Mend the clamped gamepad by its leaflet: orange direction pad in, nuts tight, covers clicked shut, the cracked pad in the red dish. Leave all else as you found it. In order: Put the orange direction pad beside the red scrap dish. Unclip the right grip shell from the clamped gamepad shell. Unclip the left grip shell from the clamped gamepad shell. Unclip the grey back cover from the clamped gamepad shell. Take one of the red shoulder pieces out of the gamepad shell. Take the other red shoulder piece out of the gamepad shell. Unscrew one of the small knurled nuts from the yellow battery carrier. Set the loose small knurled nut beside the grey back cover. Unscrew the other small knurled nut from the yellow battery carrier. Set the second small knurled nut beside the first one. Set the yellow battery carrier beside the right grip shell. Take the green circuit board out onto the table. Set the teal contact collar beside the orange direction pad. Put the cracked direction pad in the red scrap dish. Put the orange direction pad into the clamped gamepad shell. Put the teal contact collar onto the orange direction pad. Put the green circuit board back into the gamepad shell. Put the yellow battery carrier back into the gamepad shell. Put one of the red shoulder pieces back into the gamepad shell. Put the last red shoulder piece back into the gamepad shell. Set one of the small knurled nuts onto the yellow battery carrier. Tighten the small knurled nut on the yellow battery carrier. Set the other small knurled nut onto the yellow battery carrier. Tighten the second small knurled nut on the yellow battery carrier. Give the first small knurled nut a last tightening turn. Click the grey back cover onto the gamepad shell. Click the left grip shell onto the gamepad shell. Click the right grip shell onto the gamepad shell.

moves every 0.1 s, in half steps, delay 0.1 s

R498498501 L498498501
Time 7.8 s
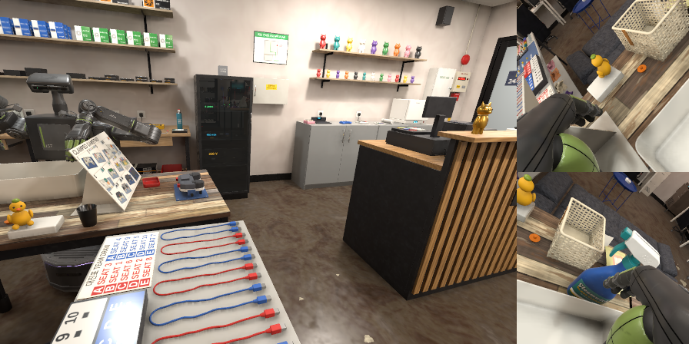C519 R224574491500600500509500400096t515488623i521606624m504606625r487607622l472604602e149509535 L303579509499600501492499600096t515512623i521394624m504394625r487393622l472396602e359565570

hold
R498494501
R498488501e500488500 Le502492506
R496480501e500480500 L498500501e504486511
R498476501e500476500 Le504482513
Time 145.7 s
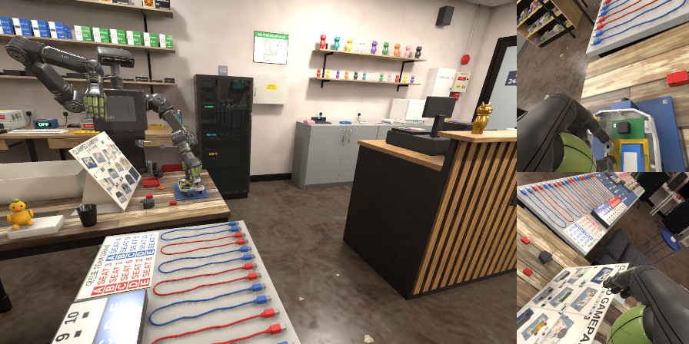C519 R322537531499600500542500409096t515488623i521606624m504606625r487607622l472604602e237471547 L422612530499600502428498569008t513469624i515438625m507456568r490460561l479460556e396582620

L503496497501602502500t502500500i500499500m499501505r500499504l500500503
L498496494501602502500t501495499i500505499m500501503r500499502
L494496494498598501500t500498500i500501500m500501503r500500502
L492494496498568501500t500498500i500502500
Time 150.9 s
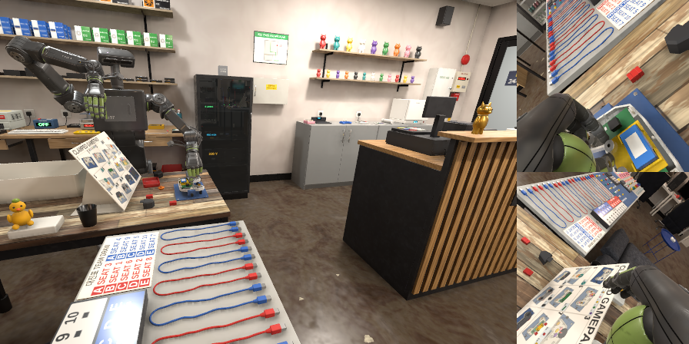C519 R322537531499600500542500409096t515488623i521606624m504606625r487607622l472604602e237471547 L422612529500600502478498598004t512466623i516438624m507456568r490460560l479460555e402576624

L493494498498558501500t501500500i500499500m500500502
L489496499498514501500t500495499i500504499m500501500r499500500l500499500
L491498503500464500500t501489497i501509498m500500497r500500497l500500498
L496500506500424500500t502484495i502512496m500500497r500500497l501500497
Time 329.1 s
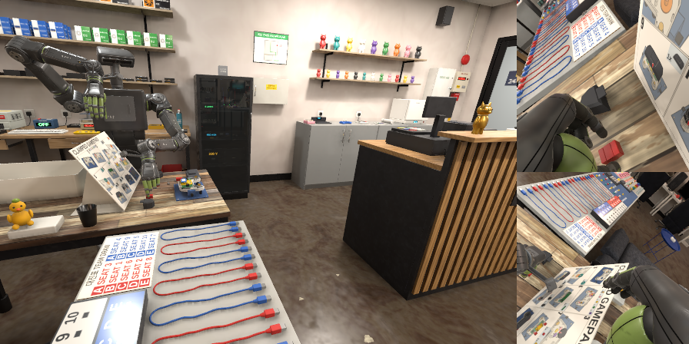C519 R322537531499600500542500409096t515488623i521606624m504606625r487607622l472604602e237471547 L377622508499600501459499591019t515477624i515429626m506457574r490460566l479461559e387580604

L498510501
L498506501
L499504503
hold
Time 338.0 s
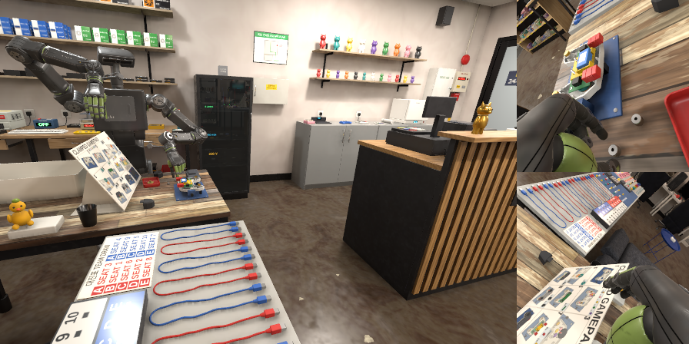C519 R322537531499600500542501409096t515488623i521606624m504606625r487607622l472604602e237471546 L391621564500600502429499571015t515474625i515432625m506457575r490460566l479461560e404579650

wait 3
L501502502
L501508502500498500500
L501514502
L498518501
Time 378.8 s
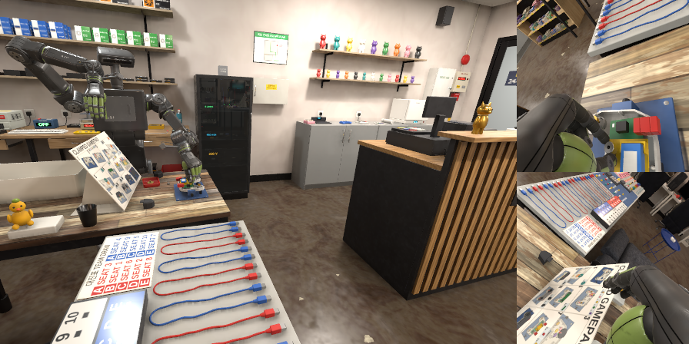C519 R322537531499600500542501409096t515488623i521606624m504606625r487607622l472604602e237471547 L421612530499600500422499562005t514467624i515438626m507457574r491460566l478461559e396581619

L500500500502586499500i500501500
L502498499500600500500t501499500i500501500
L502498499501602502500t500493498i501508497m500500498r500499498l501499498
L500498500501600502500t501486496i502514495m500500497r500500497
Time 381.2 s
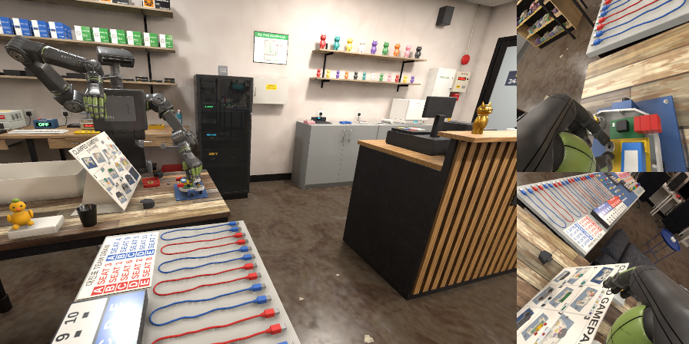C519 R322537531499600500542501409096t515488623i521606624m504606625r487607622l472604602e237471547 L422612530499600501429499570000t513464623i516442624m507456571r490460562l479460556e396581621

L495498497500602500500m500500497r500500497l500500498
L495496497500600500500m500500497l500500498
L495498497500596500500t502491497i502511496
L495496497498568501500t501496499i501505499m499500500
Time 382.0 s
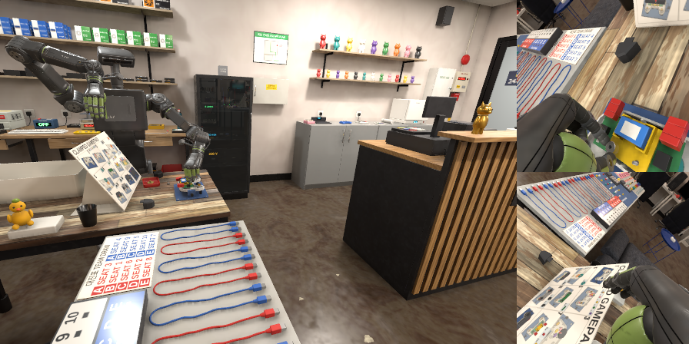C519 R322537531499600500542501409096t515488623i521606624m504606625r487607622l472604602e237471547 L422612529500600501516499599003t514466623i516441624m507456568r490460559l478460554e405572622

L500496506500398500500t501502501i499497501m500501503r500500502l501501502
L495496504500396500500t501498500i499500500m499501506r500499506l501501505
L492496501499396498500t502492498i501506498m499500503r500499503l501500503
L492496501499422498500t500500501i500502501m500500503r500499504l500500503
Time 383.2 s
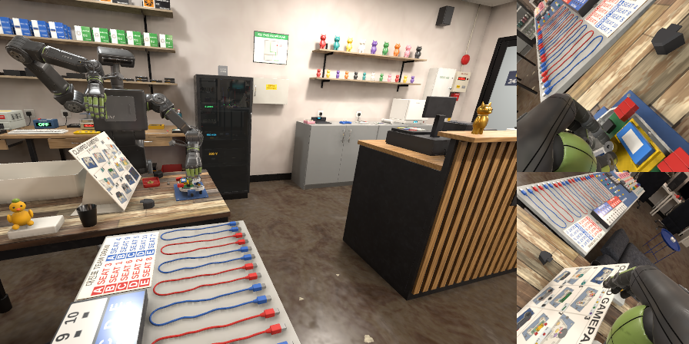C519 R322537531499600500542500409096t515488623i521606624m504606625r487607622l472604602e237471547 L422612529500600502489498599002t515465624i516440624m506456569r490460561l479460555e403575624

L499496498498538501500t499500500i500500501m500500502r500500501l500500501
L500496500500492500500t500502500i500497500r500500502
L501496504500444500500t500502500e487528519
L503498508500412500500i499497500
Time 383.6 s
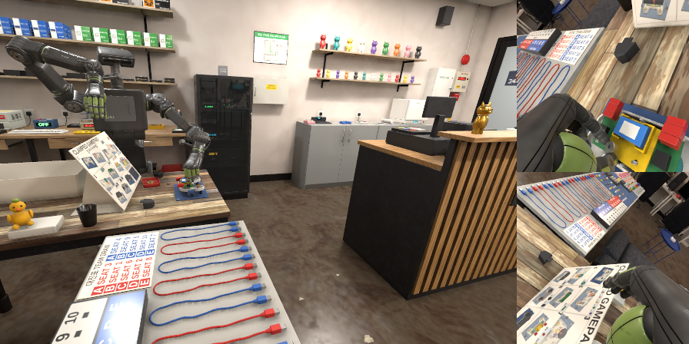C519 R322537531499600500542501409096t515488623i521606624m504606625r487607622l472604602e237471547 L422612529500600501519499598004t515467624i516439625m507456569r491460561l479460555e405572621

L499498509500400500500t500503500i499499500m500500501r500500501l501500501
L495496504497396499500t499500500i499497501m500500504r499500504l500501504
L489496499497396499500t501495499i500502500m500500503r499500503l500500503
L489496499499412498500t501489497i501507498m500500499r500499499l500499499
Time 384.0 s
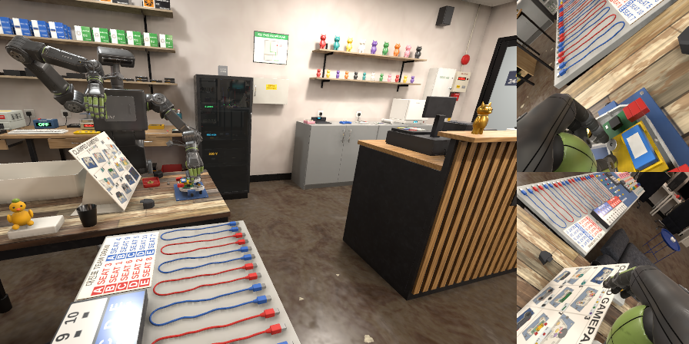C519 R322537531499600500542500409096t515488623i521606624m504606625r487607622l472604602e237471547 L423612530499600501451498587008t515469624i515437625m507456571r490460563l479461557e400579624

L493496498502454499500t502485496i502513496m500500497r500500497l501500497
L497496499502502499500t502487496i502511496m500500497r500500497l501499497
L499496498500554500500m500500497r500500497l501499498
L499498498500590500500t503487496m500500497l500500498
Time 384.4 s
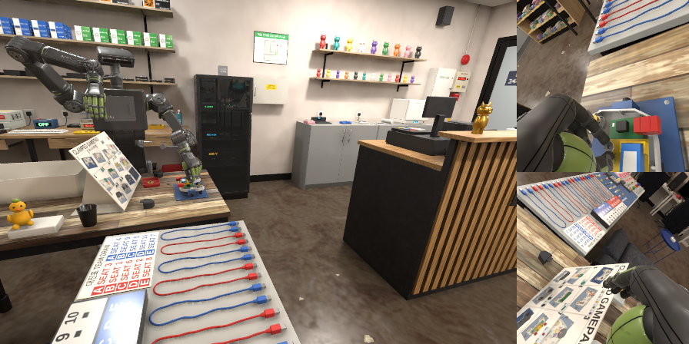C519 R322537531499600500542501409096t515488623i521606624m504606625r487607622l472604602e237471547 L422612530499600501424498565000t514464623i516441624m507456570r490460562l479460556e395582619

L497498499500602500500m500500497r500500497l500500498
L497496497500602500500m500500497r500499497l500500498
L497498497500600500500i501510497m500500497l500499498
L497496497500588500500t502492497i501507498m500500499r500500499l500500499
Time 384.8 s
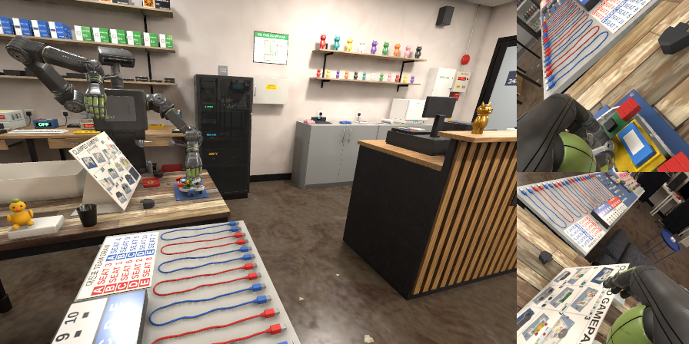C519 R322537532499600500542500409096t515488623i521606624m504606625r487607622l472604602e237471547 L422612530500600502484498599000t514463623i516441624m507456566r490460559l479460553e403576624

L497496499498550501500t500498500i500501500m500500501r500501501l500500501
L498496501498502501500t500501500i500498500m500500502
L501498504500452500500t500501500
L502498506500418500500e488532527
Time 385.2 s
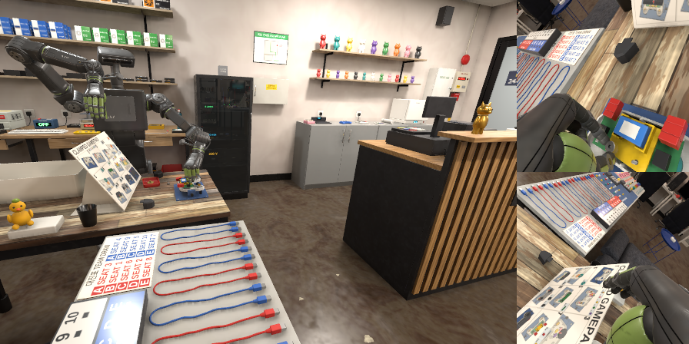C519 R322537531499600500542501409096t515488623i521606624m504606625r487607622l472604602e237471547 L422612529500600501520499598002t514465624i516440624m507456566r490460559l478460553e404572621

L500498506499404498500i500501500
L497496505499402498500t501504501i499499502m499500507r500500507l501501506
L492496503499400498500t502498499i500500501
L489496499499404498500t502491498i501506498m500500502r500499502l500500502
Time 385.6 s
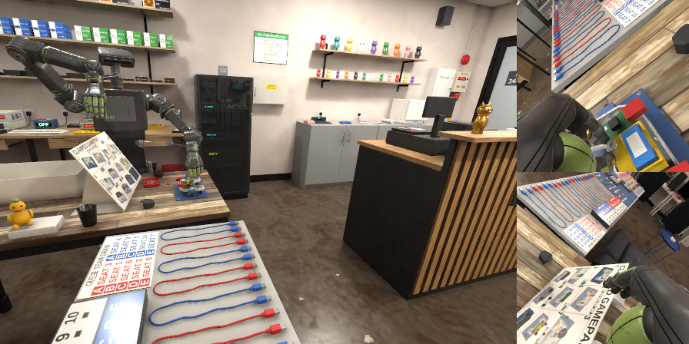C519 R322537531499600500542500409096t515488623i521606624m504606625r487607622l472604602e237471547 L423612530499600502456498590003t514465624i516439624m507456568r490460560l479460555e401579624

L491496499500440500500t500501501i500501500m500500502r500499502l500500502
L495496497500486500500t501497499i500504499m500500501r500500501l500501500
L497496499500540500500t503492497i501509497m500500499r500500499l500500499
L497498499502582499500t503486495i502513495m500500497l501500497
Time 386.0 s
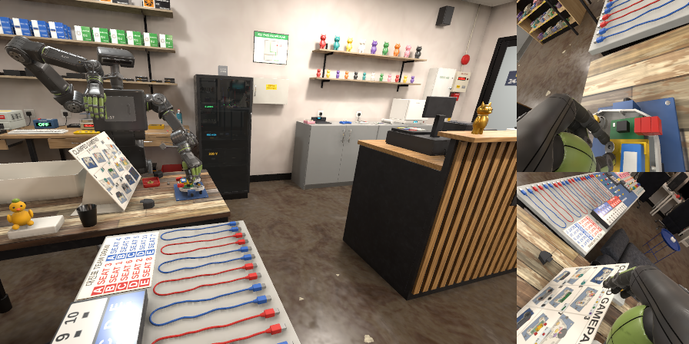C519 R322537531499600500542500409096t515488623i521606624m504606625r487607622l472604602e237471547 L422612530499600501422498563003t513466624i516440625m506457573r490460565l479461559e395582619

L497498499500600500500r500500497
L497498499500602500500t502488496i502512496m500500497r500500497l501499498
L497496497500600500500m500500497l500500498
L495496497500594500500t502491497i502510497l500500498
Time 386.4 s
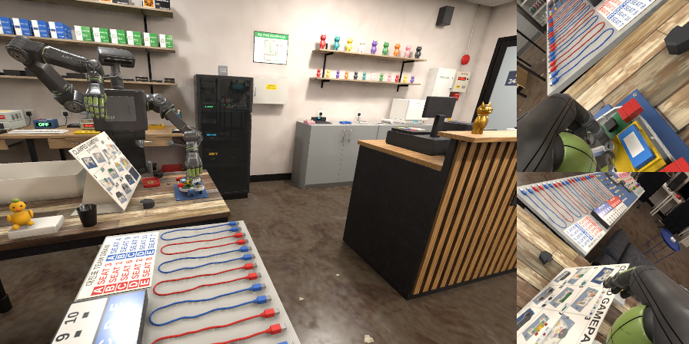C519 R322537531499600500542500409096t515488623i521606624m504606625r487607622l472604602e237471547 L422612529500600502478498598000t514463623i516441624m506456570r491460562l479460556e403576625

L497496499498562501500t501496499i501504499m500500501r499500500l500501500
L498496501t500501500i500499500r500500501l500500501
Lt500502500i500497500m500500502
hold
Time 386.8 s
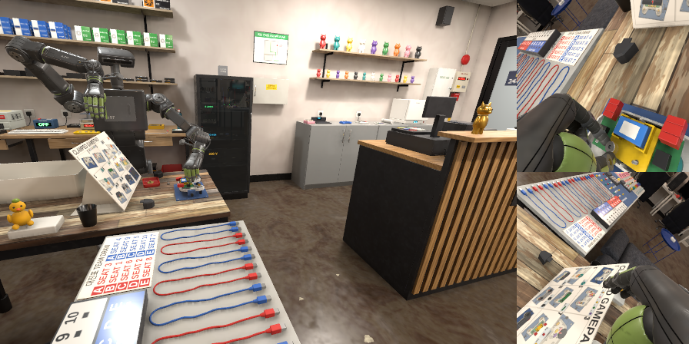C519 R322537531499600500542501409096t515488623i521606624m504606625r487607622l472604602e237471547 L422612529500600501523499597002t514465623i516441624m507456569r490460561l479461555e405571621

Li500499500r500500501
hold
L498498501500498500500
L501498502500468500500
L504498505500428500500e487530523
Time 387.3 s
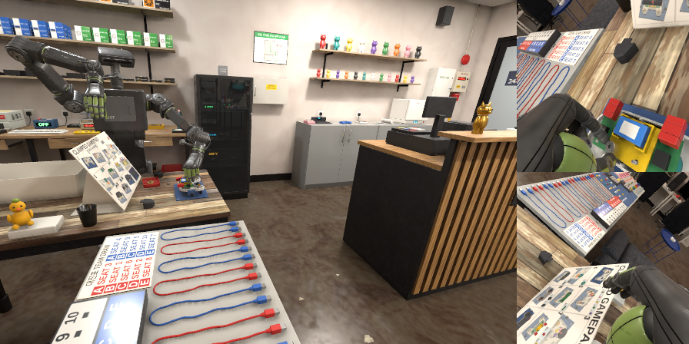C519 R322537531499600500542500409096t515488623i521606624m504606625r487607622l472604602e237471547 L422612529500600501523499597004t514466623i516439625m507456570r491460562l479460556e405572621

L501498508500406500500
L496496506499400498500t501502501i499499501m500500504r499500504l500501504
L492496503499396498500t501499500i499500500r499500503
L491496499500396500500t501502501i499499501r500500503l500500503
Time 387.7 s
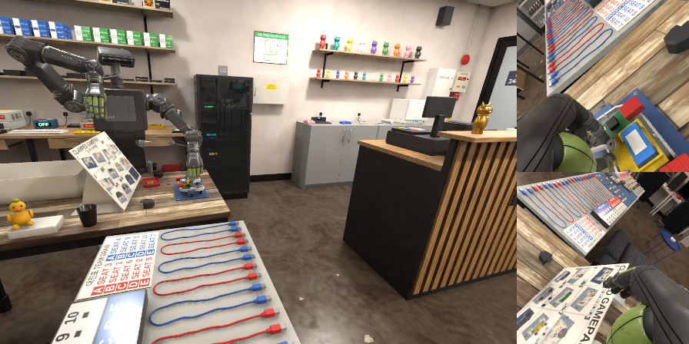C519 R322537531499600500542500409096t515488623i521606624m504606625r487607622l472604602e237471547 L423612530499600502462498593004t514467623i516439625m507456571r490460563l479461557e401578625

L491496499499428498500t501498500i500502500
Lt501493498i501507498m500500498r500500498l501499498
L498498501502524499500t501486496i502514495m500500497r500500497
L500498500503572501500t501485495i502514495m500500497l501500497
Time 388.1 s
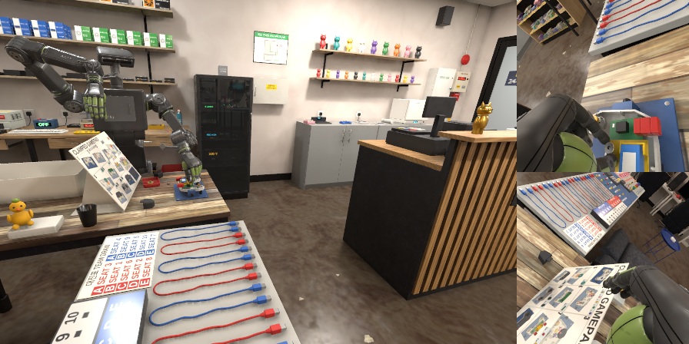C519 R322537531499600500542501409096t515488623i521606624m504606625r487607622l472604602e237471547 L421612530499600501422499562004t515466624i516440625m507456574r490460566l479461559e394582619

L500498500500596500500m500500497r500500497
L500498500500602500500m500500497r500500497l500500498
L499498498500600500500m500500497l500500498
L499498498500598500500t501488496m500500497r500500497l500500498
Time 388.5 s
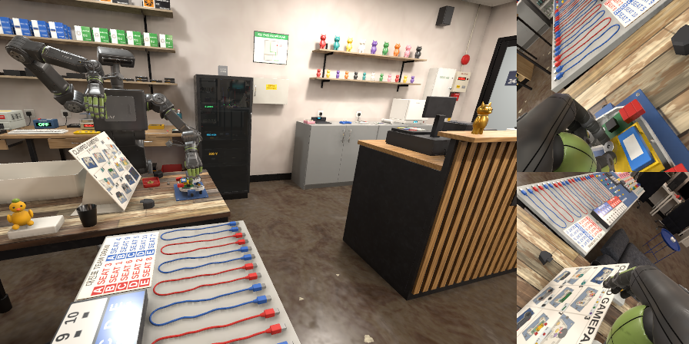C519 R322537531499600500542500409096t515488623i521606624m504606625r487607622l472604602e237471547 L422612530500600502472498596001t515464623i516441625m507456570r490460562l479461556e402577624

L497496499501574502500t501495498i501506498m500500499r500500499l500500499
L497496499501536502500t500501500i500499500m500500502r500500501l500500501
L498496501498486501500t500503500i500497500m500500502
L499498504497440499500t500503500i500496500e487532525
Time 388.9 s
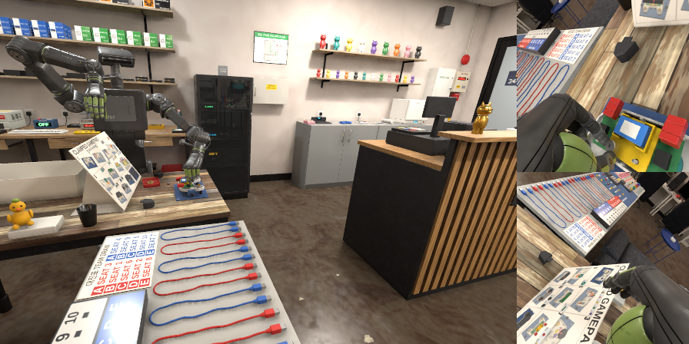C519 R322537531499600500542501409096t515488623i521606624m504606625r487607622l472604602e237471547 L422612529500600502523498597001t515465623i516441625m507456568r490460560l479460554e405571620

L501496508499410498500
L500496506500400500500t500502500m500500501r500500501l501500501
L497496503497398499500t500500501m499500505r500500504l500500504
L492496501499396498500t500495499i500505499m499501503r500499503l500500503
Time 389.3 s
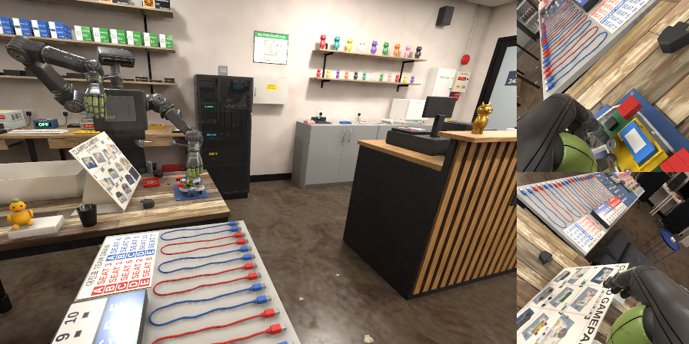C519 R322537532499600500542500409096t515488623i521606624m504606625r487607622l472604602e237471547 L423612530499600502467498594006t515467623i516438625m507456570r490460562l479460556e401578625

L491494499499416498500t500499501i499500501m500500503r500499503l500500503
L493494498499458498500i500501501
L497496499500508500500t501499500i500499500m500500501
L500498500502558499500t501493498i501506498m500500498r500500498l500500498
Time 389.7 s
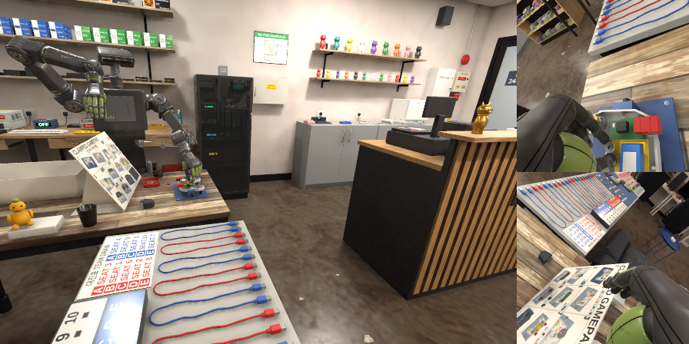C519 R322537531499600500542501409096t515488623i521606624m504606625r487607622l472604602e237471547 L421612530499600501422499562005t514467624i515438625m507456574r490459565l479461559e394582619

L501500502502590499500t502484495i502514495m500500497r500500497
L500500500500602500500l501500497
L499498498500602500500i502513496m500500497r499500497l501499497
L499498496500600500500m500500497r499500497
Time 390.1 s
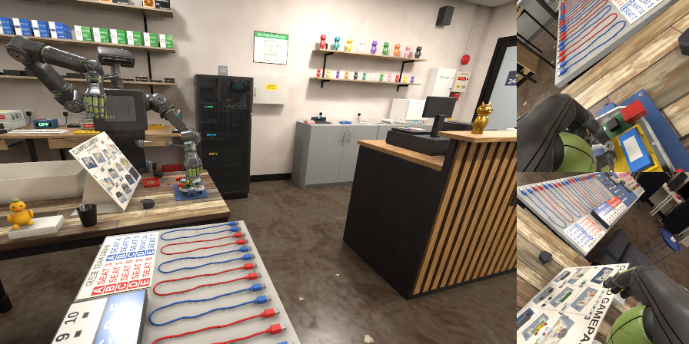C519 R322537531499600500542500409096t515488623i521606624m504606625r487607622l472604602e237471547 L422612530500600502467498594000t516464623i516441624m507456571r491459563l479461557e401578624

L499498496500584500500t500492498i501508498m500500499r500500499l500500499
L499496498498546501500t499499500i500501500m500500501r501500501l500501501
L501498502500498500500t499501500i500497500m500500502r501500502
L501498504500448500500t499501500l500500502e493522522
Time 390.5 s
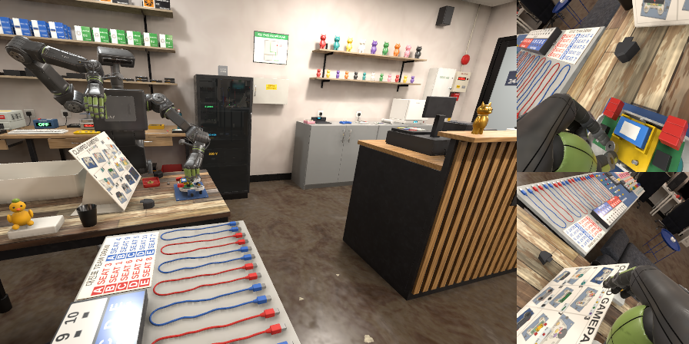C519 R322537531499600500542500409096t515488623i521606624m504606625r487607622l472604602e237471547 L422612529500600501523499597002t517465624i516441625m507456570r490460561l479460556e404572620

L502498506500416500500l500500501
L498496507498404501500
L496496506497402499500t500500499i500502500
L492496501499400498500m500500501
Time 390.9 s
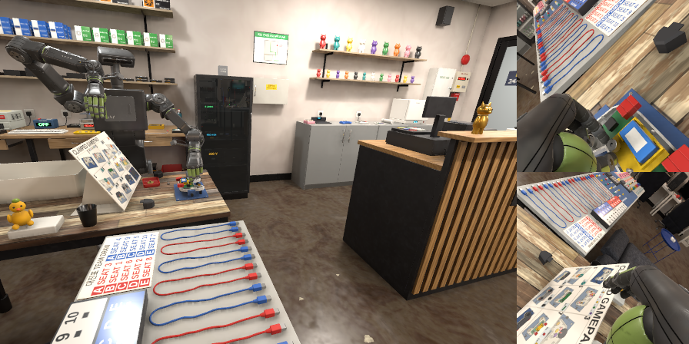C519 R322537531499600500542500409096t515488623i521606624m504606625r487607622l472604602e237471547 L423612530499600502472498596004t515466624i516439624m507456571r491459563l479461557e402577625

L491496499499406498500t499501501i499499501m500500503r499500503l500500502
L491496499499444498500t500496500i500500499
L496496499499492498500t501490498i501506498m500500499r499500500l500500499
L498496501502544499500t502484495i502512496m500500497r500500497
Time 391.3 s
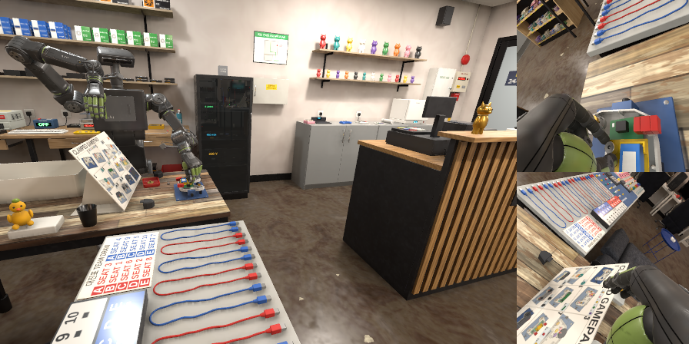C519 R322537531499600500542501409096t515488623i521606624m504606625r487607622l472604602e237471547 L422612530499600501422499562004t514467624i516439625m507456573r490460565l479461559e395582619

L499498498502584499500t502488496i501509497l501499497
L499498498500600500500t502488496i502510497m500500497r500500497l501499498
L499498498500602500500t501488496m500500497r500500497l501499498
L497498497500600500500t500488496i502511497m500500497l500500498
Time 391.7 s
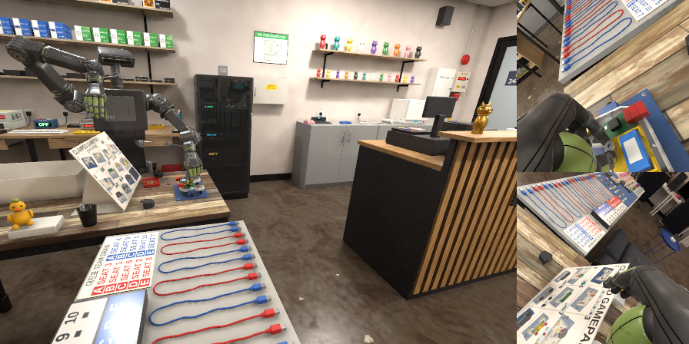C519 R322537532499600500542500409096t515488623i521606624m504606625r487607622l472604602e237471547 L422612530500600502462498592000t516464624i516441624m507456570r490460562l479460556e401578625

L497498497501592502500t499490497i501509497
L497496497501558502500t499496499i500503499m500500501r500500501l500500501
L497496499500518500500t500501500i500499500
L499498503499468498500t499502499i500496500e492520515
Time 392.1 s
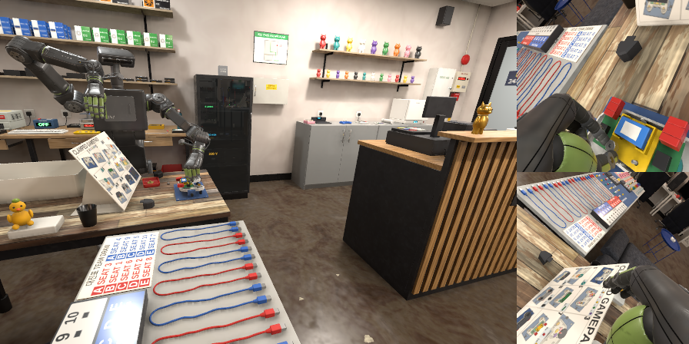C519 R322537531499600500542501409096t515488623i521606624m504606625r487607622l472604602e237471547 L422612529500600502522499598002t517465624i516441624m507456568r490460560l479460554e405571620

L502498506499424498500t499501499
L500498506498404501500e478540522
L498496507497398499500t498502501i499500501m499501505r500500505l500501504
L493496504499396498500t499498500i499500500r500500504
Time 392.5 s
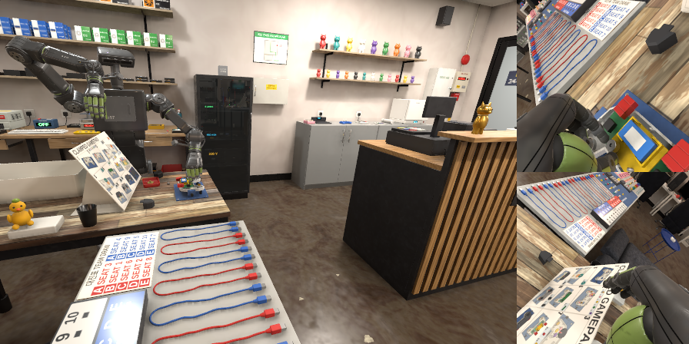C519 R322537531499600500542500409096t515488623i521606624m504606625r487607622l472604602e237471547 L423612530499600502478498598005t517467623i516437624m507456569r490460561l479460555e402577625

L492494501499400498500t500493499i501506499m500500501r500500501l500501501
L491496499499432498500t501487496i502511496m500500497r500500497l501500497
L493496498499476498500t501486495i502512496l501499497
L497496499500530500500t502486496i501510497m500500497r500500497l501499498
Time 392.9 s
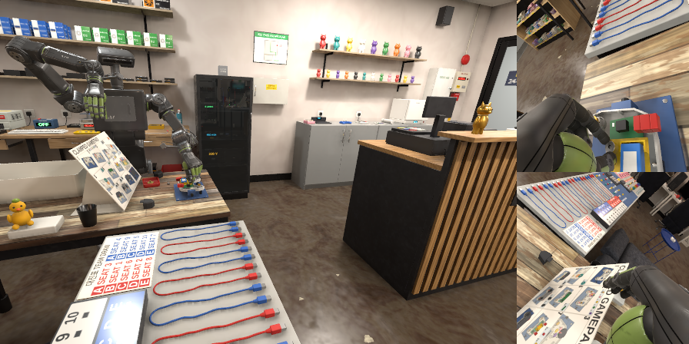C519 R322537531499600500542500409096t515488623i521606624m504606625r487607622l472604602e237471547 L422612530499600501423499563001t514464624i516441624m506456572r490460564l479461557e395582619

L499498496503576501500t503487496m500500497r500500497l500499498
L499498496502598499500m500500497l500500498
L497498497500602500500t502488496m500500497r500500497l500500498
L494498496501600502500t502491497i501507497m500500497r500499497l500499498
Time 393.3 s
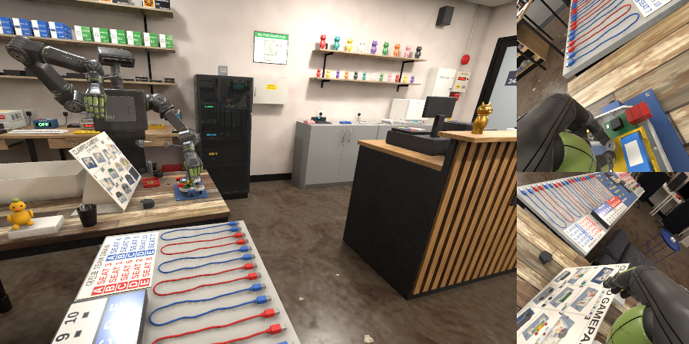C519 R322537532499600500542500409096t515488623i521606624m504606625r487607622l472604602e237471547 L422612530500600502456498590000t514463623i516441624m506456568r490460560l479460554e400579624

L494498496501598502500i502508497r500500498l500500498
L493496498498572501500t500496499i501504499m500500499r499500500l500500499
L493496498t499500500i500499501m500500502r500501502l500501501
L492498503501482502500t500503500i500496500r500500502
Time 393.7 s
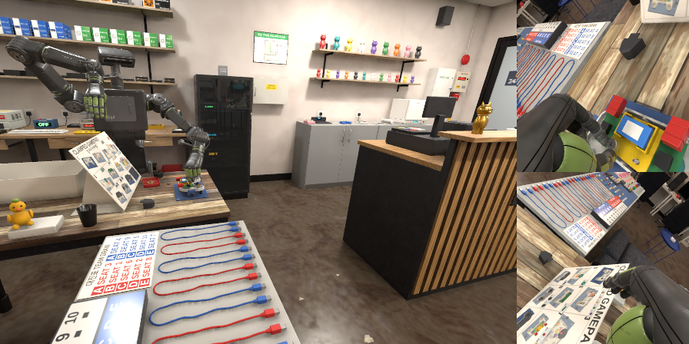C519 R322537531499600500542501409096t515488623i521606624m504606625r487607622l472604602e237471547 L423612529501600501520499598000t515462623i516442624m507456565r490460558l478459552e404572621

L496498506501436502500t500503500i499496500e488528521
L499498509500408500500
L498498507500398500500i499500500
L496498506500396500500t501501500i500497501m500500507r500500506l501501506
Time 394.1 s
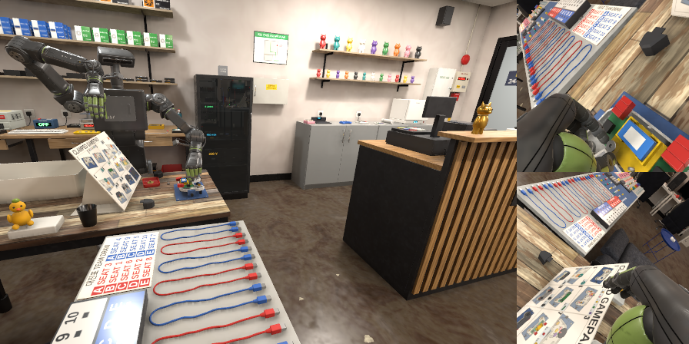C519 R322537531499600500542500409096t515488623i521606624m504606625r487607622l472604602e236471547 L423612530499600502485498599003t514465623i516439624m507456567r490460560l478460553e403576624

L492496501499394498500t501496499i500502500m500500506r500500505l501501505
L491494499499416498500t501490497i501507498m500500501r500499501l500500501
L494494500499460498500t502486496i502512496m500500497r500500497l501500497
hold
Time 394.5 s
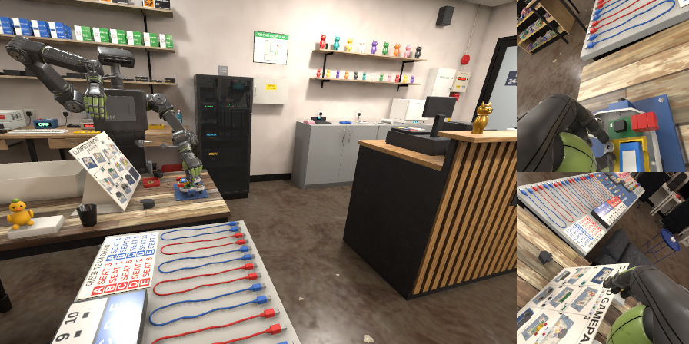C519 R322537531499600500542501409096t515488623i521606624m504606625r487607622l472604602e237471547 L421612530498600501424498565002t514465623i516439624m507457572r490460564l479461558e395582619

Lm500500497r500500497l501499498
Lt503488496m500500497r500500497l500499498
Li501510497m500500497l500500498
Lm500500497r499499497l500500498
